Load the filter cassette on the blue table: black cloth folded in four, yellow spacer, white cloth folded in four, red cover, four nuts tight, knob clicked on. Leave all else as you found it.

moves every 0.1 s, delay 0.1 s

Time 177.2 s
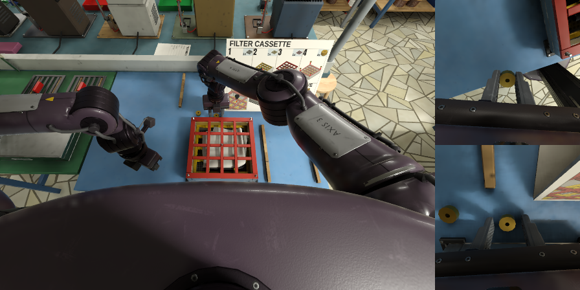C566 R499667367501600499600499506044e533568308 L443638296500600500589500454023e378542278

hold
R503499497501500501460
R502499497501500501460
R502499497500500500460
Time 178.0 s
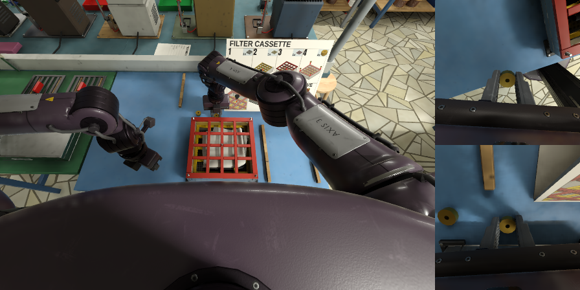C566 R499667367500600500600500506024e534568308 L443638296500600500589500454023e378543278

hold
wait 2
L501499499
hold
R502497496
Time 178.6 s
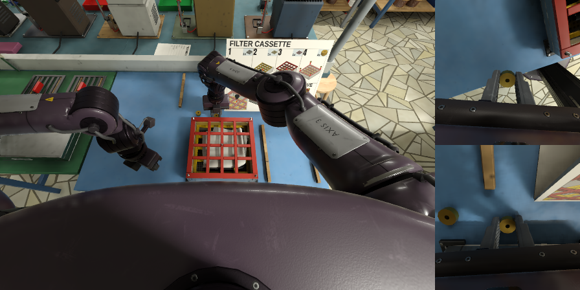C566 R499667367501600500600500506024e533568308 L443638296500600500589500454023e378543278

hold
hold
hold
R502485497
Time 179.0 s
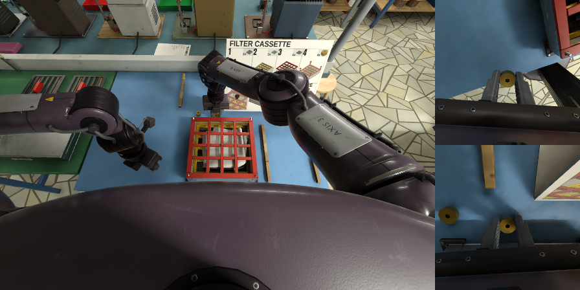C566 R499667367500600500600500506024e534568309 L443638296500600500589500454023e378542278

R502469496
R503452497e522470511
R503443496500496500500e520463509
R506449490500482500500e522461507 L504499498
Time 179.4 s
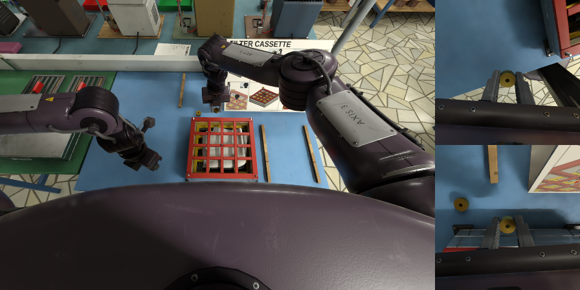C566 R499652367500600501600500507024e543560312 L443638296500600500589500454023e378543278

R509464482499468500500e523466504 L507499498
R511481479499459500500 L509499498
R512494478499454500500 L510499499
R512499478500453500500 L510499499
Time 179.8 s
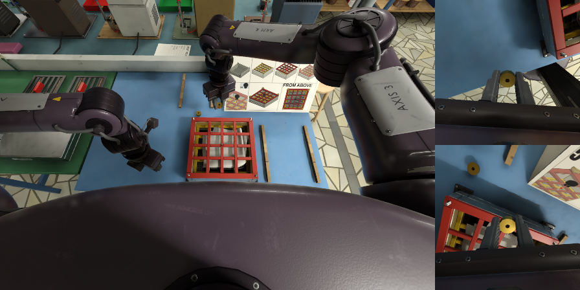C566 R502639360500600500584499555024e555546315 L446639296500600500589500454023e379542281

R512499478500453500500 L509499498500499500500
R511499478500453500500 L509500497
R511499477500453500500 L509500497
R511499478500453500500 L509499498
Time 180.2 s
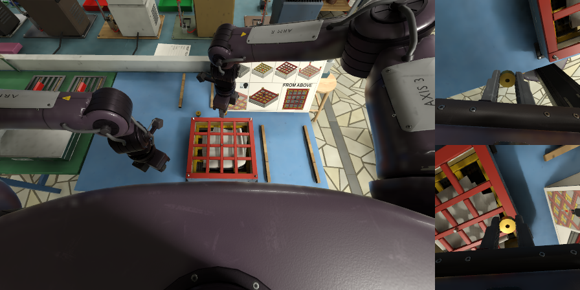C566 R507639351500600501526499596024e563540314 L449639295500600500589500455023e382542285

R512499478500453500500 L510498499
R512499478500453500500e507485496 L510499499
R512498478500453500500e506482495 L509499498
R511498478500453500500e505484495 L509499497
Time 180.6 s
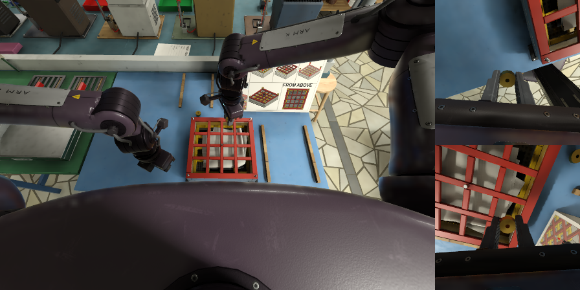C566 R511639341500600501456499590024e569533312 L453638295500600500589500455023e385542289

R511499478500453500500e506485495 L509499497
R511499478500453500500e504486495 L509500498
R511499478499453500500e505484494 L510499499500499500500
R512499478499453500500e506487494 L510499498
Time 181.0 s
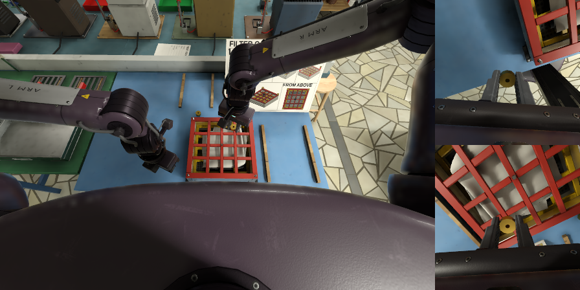C566 R516639332500600500408500539024e572526309 L457638295500600500589500455023e389542293

R512499478500453500500e509493495 L509499498
R511499478500453500500e513500497 L509499498
R511499478500453500500e512500497 L509499498
R511499478500453500500e513501496 L509500498
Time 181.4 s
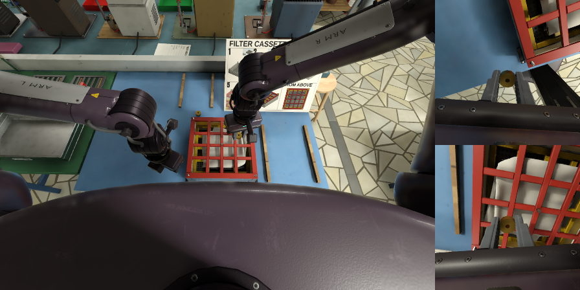C566 R520638323500600500405500469024e576522307 L460638295500600500590500456023e392542297

R511499478500453500500e513501496 L509500498
R511499478500453500500e514503496 L509499498
R512499478500453500500e512500495 L509499498
R511500478499453500500e513504496 L509499498
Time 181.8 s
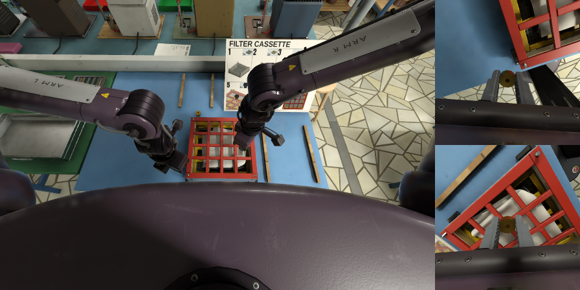C566 R525638313500600500449500414024e582522305 L464638294500600500590500456023e396542300

R511499478500453500500e513504496 L509499498500499500500
R511499478500453500500e519513496 L509500498
R511499478500452500500e521518495 L509500498
R511500478500452500500e518516495 L509499499
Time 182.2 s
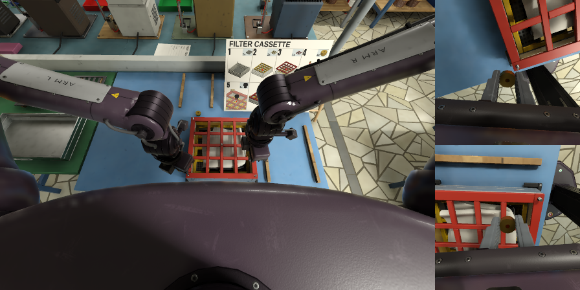C566 R529638304500600500519500402024e589525303 L468638294500600500590500456023e400542303

R511499478500453500500e516514494 L509499499
R510499479500454500500e513511494 L508499498
R509499480500456500500e510504494 L507499498
R507499484500465500500 L505499498
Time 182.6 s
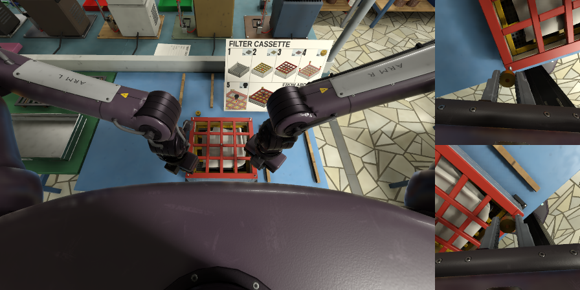C566 R534638295500600500578500438024e596531300 L471638293500600500590500456023e404542306

R505499488500476499500 L504500498
R503500493500488499500
R501500498500496500500
hold
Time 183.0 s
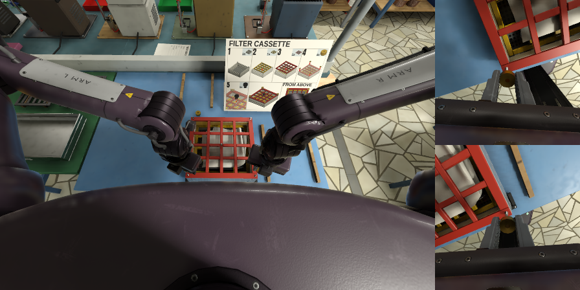C566 R536638291501600500593500464024e597530299 L473638293500600500590500456023e406542307

L500499499
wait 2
R499500500
R498500501
hold
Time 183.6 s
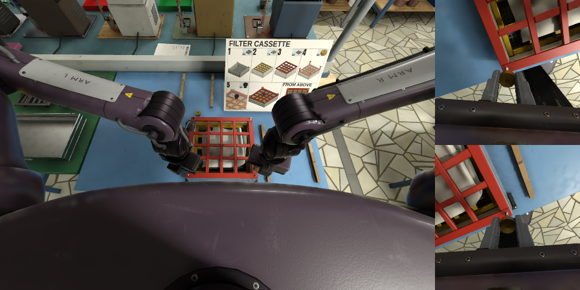C566 R536638292500600500594500465024e598530299 L473638293500600500590500456023e406542307

hold
R499500499
hold
R500500499500499500500 L500500499
R499506496500494500500 L499506496500499500500
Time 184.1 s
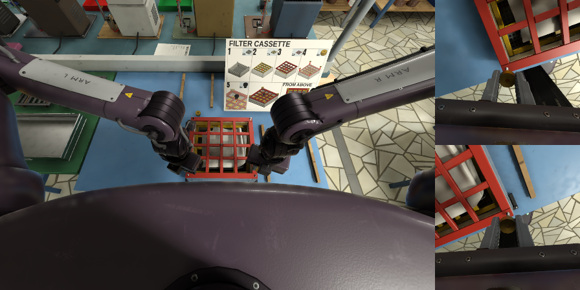C566 R535638292500600500594500465024e597530299 L473638293500600500590500456023e406542307

R498512494500487500500 L498513494
R498515493500486500500 L497516494501499500500
R498515495500489500500 L498515495501498500500
R499513496500493500500 L499513496500499500500e502506503
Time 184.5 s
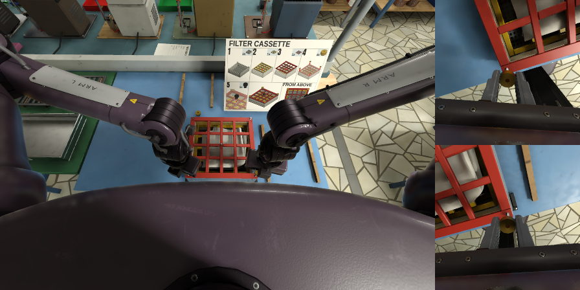C566 R535643290500600500598500479024e595533301 L472643292500600500590500457023e407546307

R500510498 L499510498
R500506498 L500506498
R500502499
hold
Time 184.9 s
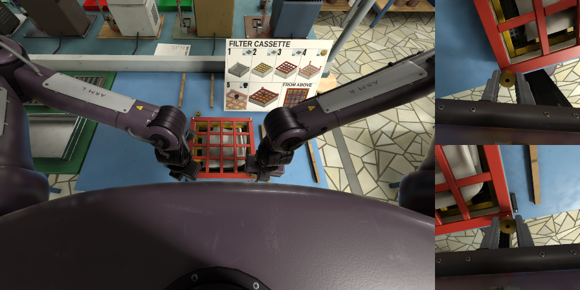C566 R534647290500600500599500485023e594536303 L472648291500600500591500458023e407548308

hold
R500505499 L500503499
R500508499500504500500 L500506499500504500500
R500508498500523500500 L500504499500522500500
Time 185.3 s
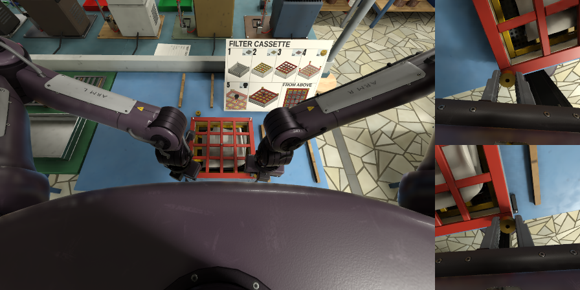C566 R535649290500600500599500484023e594537303 L472649291500600500591500458023e408549308

R499502498500544500500 L500501498500543500500e503494502
R499500498500554500500e513519494 L500501498500553500500
R498500498500555501500 L500501498500554500500
R498500498500555501500 L500501499500554500500e507489503
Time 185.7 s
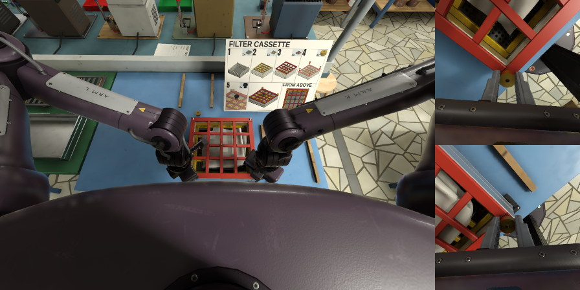C566 R535650290501600500570500428023e596542302 L472649291500600500548500412023e409547309

R498500498500556500500 L500501499500555500500
R498500499500556500500 L500501499500555500500
R497500499500555501500 L500501499500555500500e506492502
R497500499500555501500 L500501499500555500500
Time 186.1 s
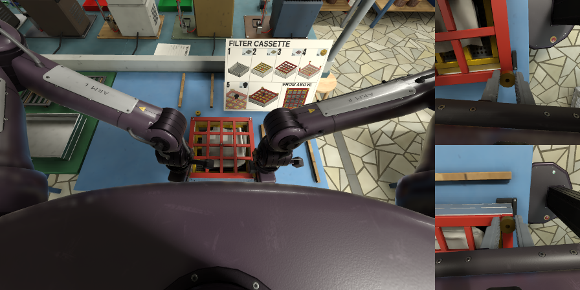C566 R535649290500600500494500400023e599547300 L472649291500600500468500405023e411542310

R497500500500556500500e502506498 L500501499500555500500e508489502
R498500500500556500500 L500501500500555500500e506494502
R498500500501556500500e501502499 L500501500500554500500e501500500
R498500501501556500500 L500501500500554500500
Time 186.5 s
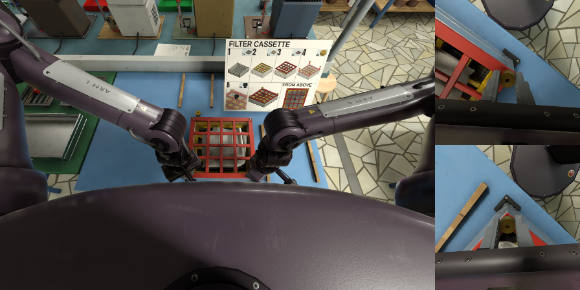C566 R535650290500600499422500437023e601551299 L472650291500600500409500459023e413539311

R498500501500555500500e502504498 L500501500500555500500e498503499
R499500501501555500500 L501501500500555500500
R499500501501556500500 L501501500500554500500
R499500501501556500500e502506498 L501501500500554500500e497503499
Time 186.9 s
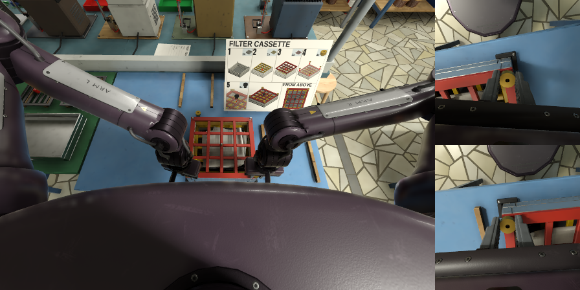C566 R535650290500600500401500515023e602553299 L472649291500600500408500539023e414539311

R500500501501555500500 L501501500500555500500
R500500501500555500500 L501501500500555499500
R500500501500556500500e501505498 L501501500500555499500e500502500
R501500501501555500500e499500501 L501501499500555500500e497504501
